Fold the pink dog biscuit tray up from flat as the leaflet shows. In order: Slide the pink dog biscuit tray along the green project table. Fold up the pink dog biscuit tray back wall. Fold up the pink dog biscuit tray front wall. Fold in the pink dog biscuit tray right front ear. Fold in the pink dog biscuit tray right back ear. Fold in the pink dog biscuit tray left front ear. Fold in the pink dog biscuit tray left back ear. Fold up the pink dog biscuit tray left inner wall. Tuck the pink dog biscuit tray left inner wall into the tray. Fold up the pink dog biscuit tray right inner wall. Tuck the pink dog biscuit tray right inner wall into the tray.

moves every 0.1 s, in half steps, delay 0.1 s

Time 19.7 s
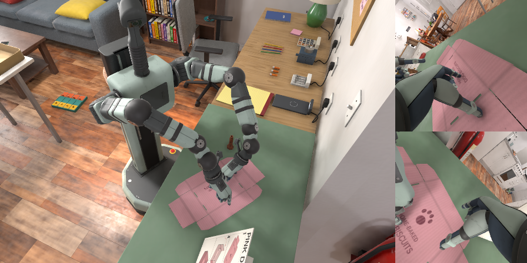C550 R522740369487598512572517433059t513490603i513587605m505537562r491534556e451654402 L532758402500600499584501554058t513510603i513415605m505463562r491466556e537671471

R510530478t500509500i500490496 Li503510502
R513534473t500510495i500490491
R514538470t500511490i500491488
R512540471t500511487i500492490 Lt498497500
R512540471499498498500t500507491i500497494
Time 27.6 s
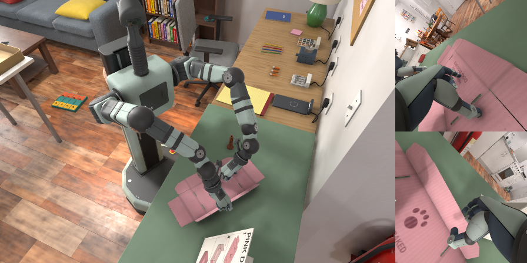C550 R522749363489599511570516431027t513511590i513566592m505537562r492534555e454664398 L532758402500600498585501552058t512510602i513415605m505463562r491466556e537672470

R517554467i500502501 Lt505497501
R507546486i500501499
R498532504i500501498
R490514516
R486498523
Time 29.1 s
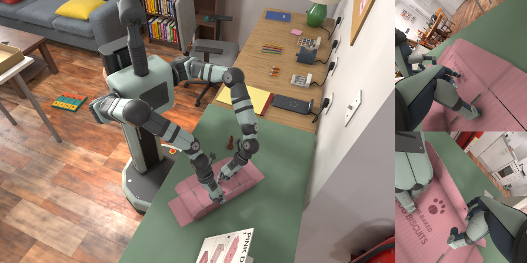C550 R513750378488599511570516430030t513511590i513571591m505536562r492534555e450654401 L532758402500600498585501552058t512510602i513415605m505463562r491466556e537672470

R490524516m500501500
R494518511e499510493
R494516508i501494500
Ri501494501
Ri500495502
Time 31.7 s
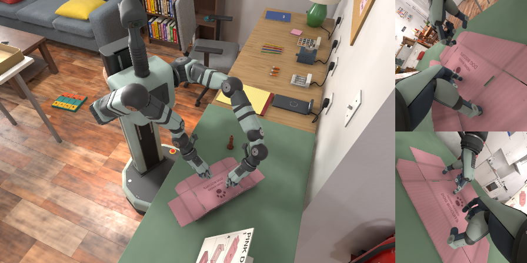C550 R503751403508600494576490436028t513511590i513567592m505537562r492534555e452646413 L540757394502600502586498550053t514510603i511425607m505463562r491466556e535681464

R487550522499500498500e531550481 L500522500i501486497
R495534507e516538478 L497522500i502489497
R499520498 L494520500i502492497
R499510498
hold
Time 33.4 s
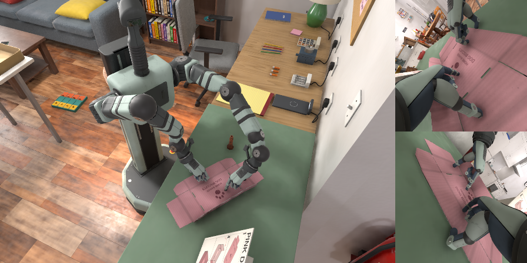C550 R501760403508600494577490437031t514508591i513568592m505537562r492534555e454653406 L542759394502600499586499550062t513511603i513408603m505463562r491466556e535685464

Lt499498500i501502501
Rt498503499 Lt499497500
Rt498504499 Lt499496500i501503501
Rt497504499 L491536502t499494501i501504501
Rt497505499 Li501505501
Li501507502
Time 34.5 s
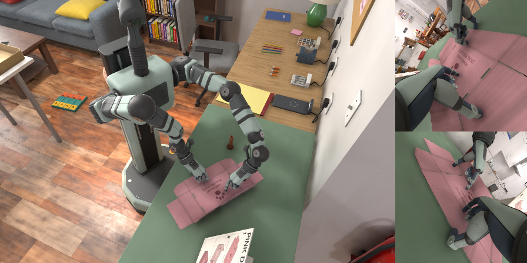C550 R501760402507600494577490437030t512510591i513568592m505537562r492534555e453653406 L541759393502600499586499550063t513512602i511410603m505463562r491466556e535685464

R508478485
R508474485 Lt498494501i504515504
R513468481t500505497 Lt498494501
R516466476 Lt498494501
R519464470t500505497 Li505515504
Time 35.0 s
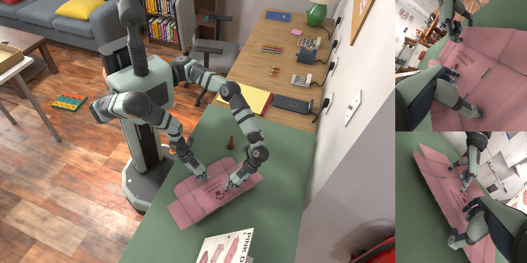C550 R502753400508600494577490437029t512511591i513568592m505537562r492534555e449648405 L541759393502600499586499551061t513511602i511411603m505463562r491466556e534685463

R519472470
Rt500503498
R508498491 Li505515504
Rt501500499 Li505515504
Rt501499500 Li506515504
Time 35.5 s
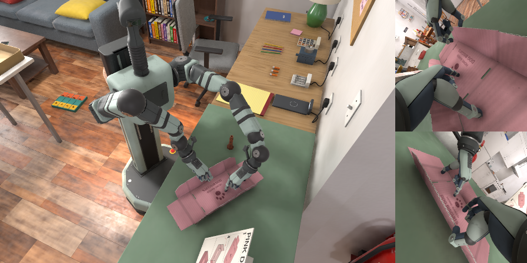C550 R504749396508599494577490437025t512515589i513568592m505537562r492534555e446646405 L541759393502600499586499551061t513511602i512410603m505463562r491466556e535685464

Rt501498500
Rt501497500
hold
Rt501498500
hold
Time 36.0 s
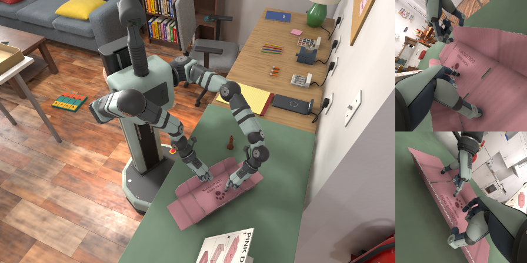C550 R505749396508599494577490437028t513512590i513568592m505537562r492534555e446646405 L541759393502600499586499551061t513511602i512410603m505463562r491466556e535685464

Rt501499500 Lt497494501
hold
hold
hold
Lt496494501
hold
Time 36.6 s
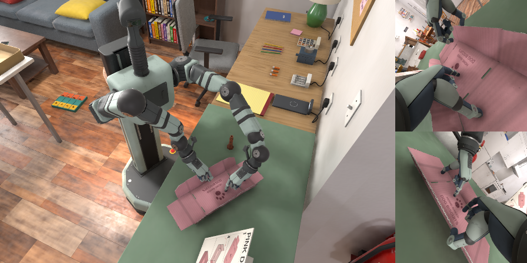C550 R505749396508599494577490437029t513510591i513568592m505537562r492534555e446646405 L541759393502600499586499552061t513511602i513410603m505463562r491466556e535685464

Li506515504
Rt500501499
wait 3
Rt500501499
Lt495494501
hold
hold
R492506507500498500500
R480514520500494500500
R475530529t499501499
R478546530500498500500
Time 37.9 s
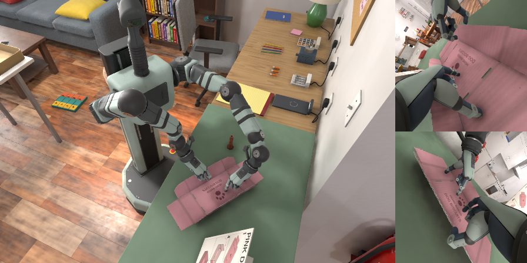C550 R501753401508599494579490439028t513512590i513568592m505537562r492534555e448647405 L541759393502600499586499552061t513510603i513410603m505463562r491466556e535685464

R489548518t500499500 Li505515504
R500536500 Lt495494501
R508520485
R514504477
R515486474
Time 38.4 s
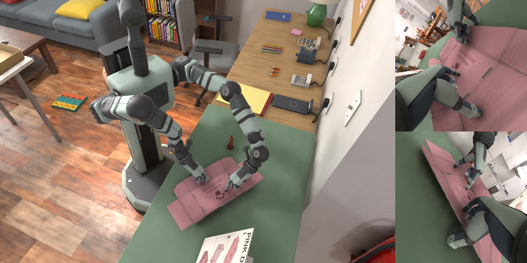C550 R501759400508599494579490439028t513511590i513568591m505537562r492534555e452653404 L541759393502600499586499552061t513510603i513411604m505463562r491466556e535685464

R513474475
R516466473 Lt494495500
R519462467
R524466461t499500500
R529476454 Lt495494501i505515504
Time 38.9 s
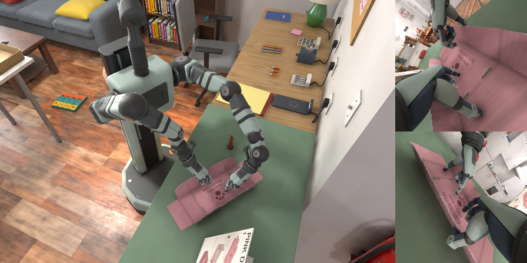C550 R506751393508599494579490439029t514510591i513568591m505537562r492534555e446648402 L541759393502600499586499552060t512510603i513410603m505463562r491466556e535684464

R530490453 Li504515504
R529504454
R524514461500498500500
R519522467t499502499
R513522475
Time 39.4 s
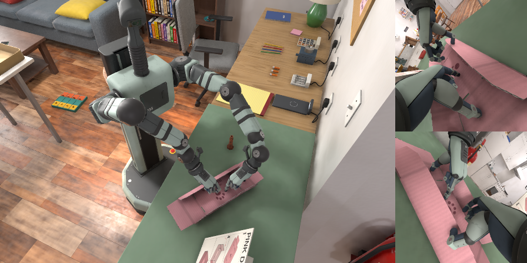C550 R513752382508599494579490440030t513510591i513568591m505537562r492534555e446652398 L541758393502600499586499552060t512510603i513411604m505463562r491466556e535685464

R508518488
R505514490t498503499 Lt497495501
hold
hold
Lt499496500
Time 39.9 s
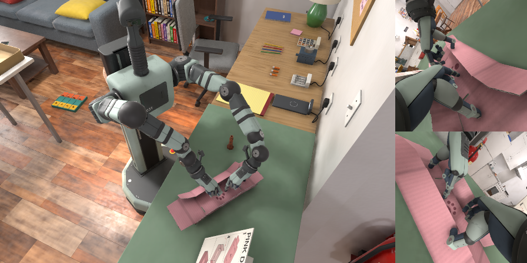C550 R513753381508600494579490440030t514510591i513568591m505537562r492534555e447654398 L541759393502600499586499552060t511510603i512411604m505463562r491466556e535685464

Rt498504499 L497538508509504495500
hold
Lt498495501i506515504
Rt497504499 Lt499496501
Lt500496501
hold
Rt497505499 Lt501496501i507515504
hold
Lt501496501
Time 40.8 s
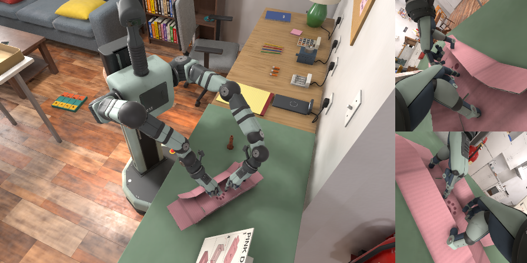C550 R513753381507600494579491440030t513510591i513568591m505537562r492534555e447654398 L541758393502600499586499551060t511509603i512411604m505463562r491466556e534685463

R502498496 Lt501496501
R497470503e483478502
R484450509503502497500t497501500i500503501 L495538510t501496501
R462444514509504495500t499494506i500506505
R438454508515508493500t500488510i499509509
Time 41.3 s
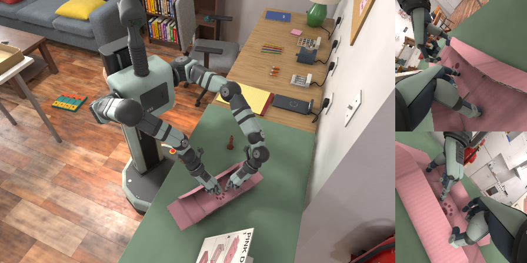C550 R511746382509600495578490439027t510514590i513569592m505537562r492534555e440647398 L541758392502600499586499551060t514509603i514411604m505463562r491466556e534685463

R420472493522510489500t502486512i500508511
R409486481528512486500t502490509 Li504515504
R408490476529514485500t502495504i501503504
R418492481528512486500i500501501
R436494487522510492500
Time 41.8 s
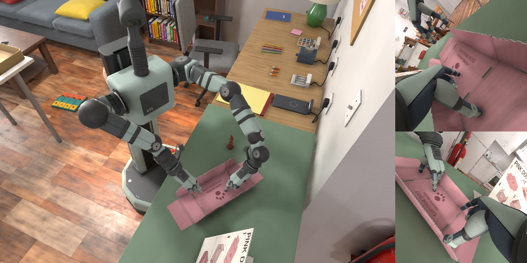C550 R489739380521597516570496429048t513498604i513580604m505537562r492534555e410644387 L541758392502600499586499551060t513509603i514411604m505463562r491466556e535685464

R460498490515506495500t500499500 Li503515503
R486500496506502498500
R499502498
Lt500496501
hold
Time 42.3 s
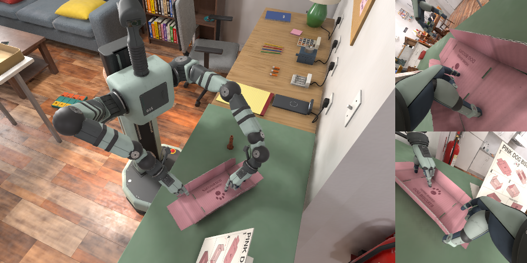C550 R482739379525594523568500426048t513498604i513580604m505537562r492534555e402646385 L541758392502600499586499551060t513509603i513411603m505463562r491466556e534685463

hold
hold
hold
hold
hold
Lt500496500
hold
hold
Lt500496501
hold
hold
hold
hold
hold
hold
Li503515504
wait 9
R502528499
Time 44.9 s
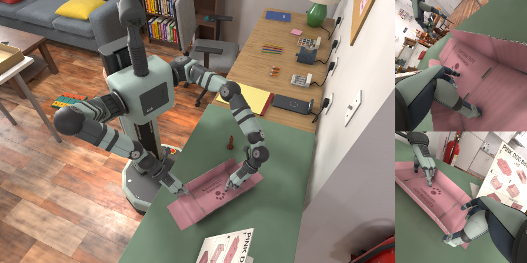C550 R482739379525594523568500426048t513498604i513580604m505537562r492534555e402646385 L541758393502600499586499550059t512509603i513411604m505463562r491466556e534685463

R503554497
R521552479 Lt501496501
R541534459
R561520455
R576514466 Li504514504
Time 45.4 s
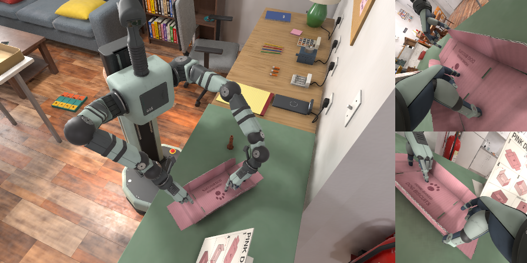C550 R490749372525594523568500426049t513497604i513580604m505537562r492534555e412654380 L541758393502600499586499550059t513509603i512411604m505463562r491466556e534685463

R584516493 Lt501496501
R583522523
R563524543t501502500
R540520550 Li504514503
R518512540e524510506
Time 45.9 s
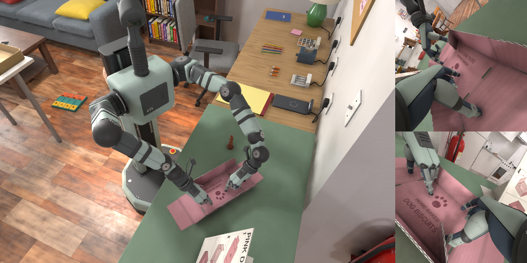C550 R508754379525594523568500426047t512499604i513580604m505537562r492534555e430658383 L541758392502600499586499550059t513509603i513411604m505463562r491466556e534684463

R505508524t501500500e510506502
R501504510
Rt501499500
R500500500
R502498499t500499500
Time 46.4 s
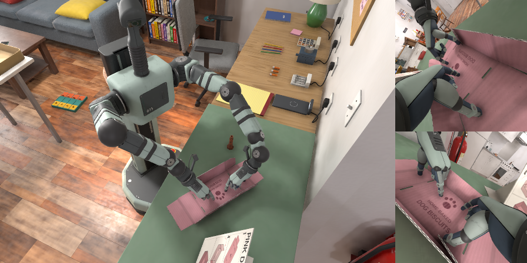C550 R508755381525594523568500426047t513499604i513580604m505537562r492534555e432659384 L541758392502600499586499550059t513509603i513411603m505463562r491466556e534685463

R504482486
R502460472
R497438466
R490428464
R480446446
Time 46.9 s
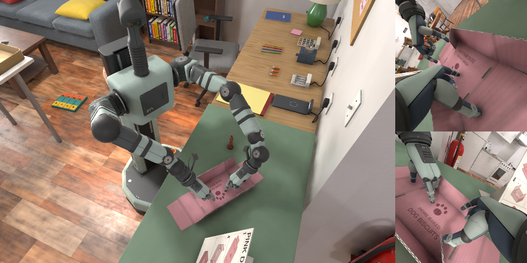C550 R508743375525594523568500426048t513498604i513580604m505537562r492534555e425652385 L541758392502600499586499550059t513509603i513411603m505463562r491466556e534685463

R469468424
R460488408
R457500405
R465522422
R473540450
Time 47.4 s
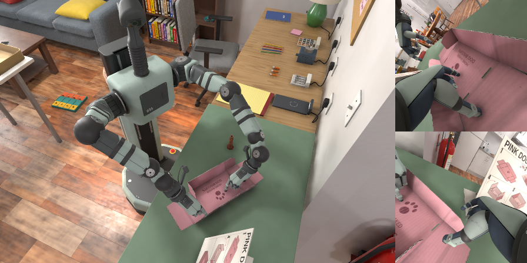C550 R498740353525594523568500426048t513498604i513580604m505537562r492534555e415655380 L541758392502600499586499550059t513509603i513411603m505463562r491466556e534685464

R479548494
R482546531
R484530564
R491516582e494492502
R517514583
